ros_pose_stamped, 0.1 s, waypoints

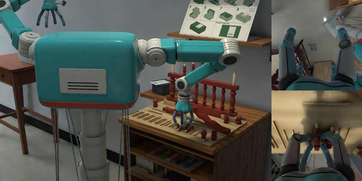R 213 -413 38, 0 0 -100, -98 -18 0, 33, tips 0 -23 123, 23 0 123, 0 23 123, -24 0 123. L 439 312 505, 0 0 -100, 0 -100 0, 126, tips 0 73 123, 73 0 123, 0 -73 123, -73 0 123. Base. Camera -1501 -368 746, 95 11 -30, 11 -99 -1
right_pose: {position: {x: 0.2129, y: -0.4133, z: 0.0376}, orientation: {x: -0.767, y: 0.642, z: 0.000, w: 0.002}}
right_gripper: {position: 0.0331}
right_thumb: {thumb_x: 0.0000, thumb_y: -0.0231, thumb_z: 0.1235}
right_index: {index_x: 0.0233, index_y: 0.0000, index_z: 0.1231}
right_middle: {middle_x: 0.0000, middle_y: 0.0234, middle_z: 0.1228}
right_ring: {ring_x: -0.0236, ring_y: 0.0000, ring_z: 0.1230}
left_pose: {position: {x: 0.4391, y: 0.3118, z: 0.5047}, orientation: {x: 1.000, y: 0.000, z: -0.001, w: 0.001}}
left_gripper: {position: 0.1261}
left_thumb: {thumb_x: 0.0000, thumb_y: 0.0727, thumb_z: 0.1231}
left_index: {index_x: 0.0728, index_y: 0.0000, index_z: 0.1231}
left_middle: {middle_x: 0.0000, middle_y: -0.0728, middle_z: 0.1231}
left_ring: {ring_x: -0.0728, ring_y: 0.0000, ring_z: 0.1231}
base: {forward: 0.0000, left: 0.0000, turn_left: 0.000}

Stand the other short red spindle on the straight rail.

right_pose: {position: {x: 0.2125, y: -0.4138, z: 0.0289}, orientation: {x: -0.763, y: 0.646, z: -0.002, w: 0.001}}
right_gripper: {position: 0.0336}
right_thumb: {thumb_x: 0.0000, thumb_y: -0.0233, thumb_z: 0.1235}
right_index: {index_x: 0.0236, index_y: 0.0000, index_z: 0.1232}
right_middle: {middle_x: 0.0000, middle_y: 0.0237, middle_z: 0.1229}
right_ring: {ring_x: -0.0238, ring_y: 0.0000, ring_z: 0.1232}
left_pose: {position: {x: 0.4395, y: 0.3116, z: 0.5049}, orientation: {x: 1.000, y: 0.000, z: 0.000, w: 0.000}}
